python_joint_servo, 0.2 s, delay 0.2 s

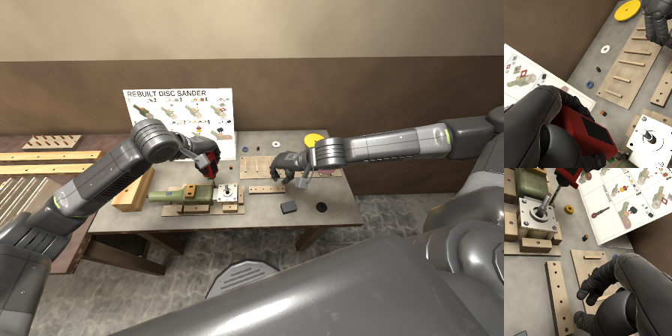R joints 93 71 -123 130 42 -36 46, 357 -221 112, 0 0 -100, 82 57 1, 13, tips 15 33 125, 24 61 126, 7 61 125, -9 41 66, -21 39 59. L joints 58 28 -62 111 50 -76 25, 433 2 182, -1 0 -100, -69 73 0, 36, tips 15 -20 124, 20 -71 126, 3 -71 125, -12 -70 120, -28 -67 109. Torso joints 358. Base. Head -17 53. Camera 65 -23 641, 56 -18 -81, -30 -95 0
right.servo_j([1.629, 1.240, -2.150, 2.262, 0.729, -0.624, 0.808])
right.gripper.move(0.013)
right.move_thumb(0.015, 0.033, 0.125)
right.move_index(0.024, 0.061, 0.126)
right.move_middle(0.007, 0.061, 0.125)
right.move_ring(-0.009, 0.041, 0.066)
right.move_little(-0.021, 0.039, 0.059)
left.servo_j([1.004, 0.481, -1.088, 1.943, 0.879, -1.321, 0.441])
left.gripper.move(0.036)
left.move_thumb(0.015, -0.020, 0.124)
left.move_index(0.020, -0.071, 0.126)
left.move_middle(0.003, -0.071, 0.125)
left.move_ring(-0.012, -0.070, 0.120)
left.move_little(-0.028, -0.067, 0.109)
torso.move(0.358)
base.move(0.000, 0.000, 0.000)
head.move(-0.304, 0.933)

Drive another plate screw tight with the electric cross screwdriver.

left.servo_j([0.975, 0.484, -1.102, 1.934, 0.849, -1.292, 0.435])
left.gripper.move(0.021)
left.move_thumb(0.019, -0.057, 0.111)
left.move_index(0.020, -0.051, 0.120)
left.move_middle(0.004, -0.061, 0.122)
left.move_ring(-0.012, -0.065, 0.119)
